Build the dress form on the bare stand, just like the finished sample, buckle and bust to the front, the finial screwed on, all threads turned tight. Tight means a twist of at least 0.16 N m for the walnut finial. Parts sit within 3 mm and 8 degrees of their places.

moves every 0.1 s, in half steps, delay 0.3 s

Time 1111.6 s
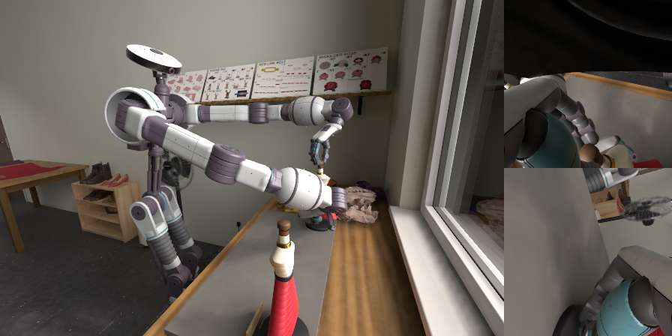C515 R567634496532574559412499548000t520549652i526565655m509555585e475547439 L575564503500600500581500558023t521465654i534422655m509422655e510509577

L502504505497402501500t500505500i500494500e498498652
L502502501496402500500t500502500m500498500e492470638
L501502498496410500500t500499500
L501502498496420500500e486450580
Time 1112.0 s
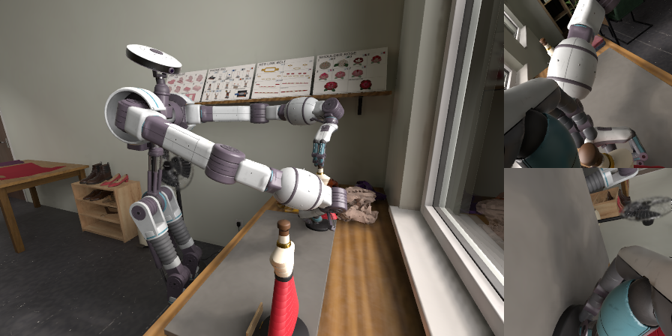C515 R567634496532574559412499548000t520549652i526564654m509555585e475547440 L576564504500600502542498591039t522473653i534413655m509413655e512510598

Rt501501499 L503504499496426500500
L504502500496430498500
L504504500498434499500e488428521
Rt501502500 L504504502498436499500
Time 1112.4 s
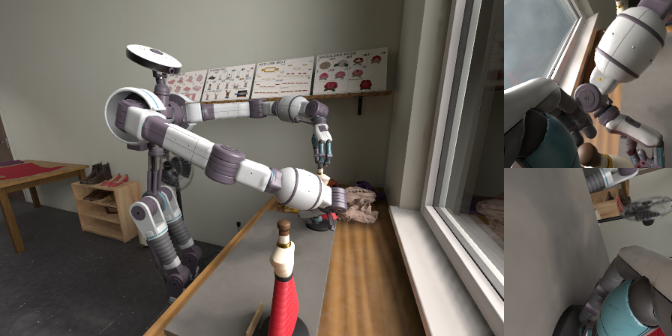C515 R567634496532574559412499548000t520549652i526565654m509555585e475547439 L575564503499600501482499598040t522473653i534412655m509412655e510502619

L504502500501436498500
L504504500501436498500e497468492
L505502498501436498500e503510493
L504506500501434498500e509542491
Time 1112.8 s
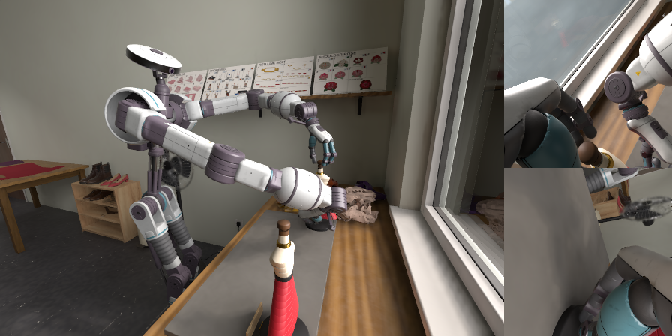C515 R567634496532574559412499548000t520548652i526564654m509555585e475547440 L575564504499600500440500580040t522472653i534412655m509412655e508488624

L505502498501422498500e510530469
L505504498503408499500
L504502495503396499500
L504500495503390499500e511488394
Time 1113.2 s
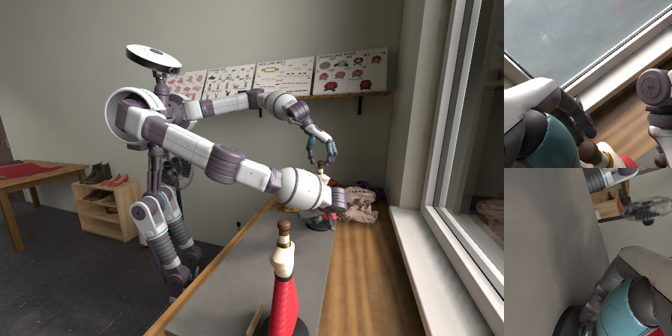C515 R567634496532574559412500548000t520548652i526565654m509555585e475547439 L575564504499600499411500545040t522472653i534412655m509412655e509488622

L505502498504386500500
L505502498504386500500e502504370
L505504498506384501500
L505500498506384501500
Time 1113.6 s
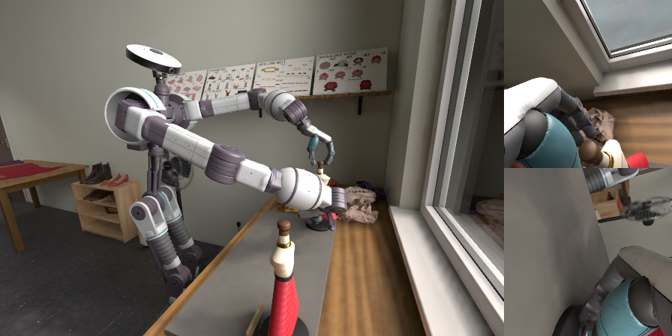C515 R567634496532574559412500548000t520548652i526564654m509555585e475547440 L575564503499600497403499474040t522472653i534412655m509412655e511489608

L502504496506386501500
L504502497504390500500
L504502497504422502500e483526410
L503504499504464502500
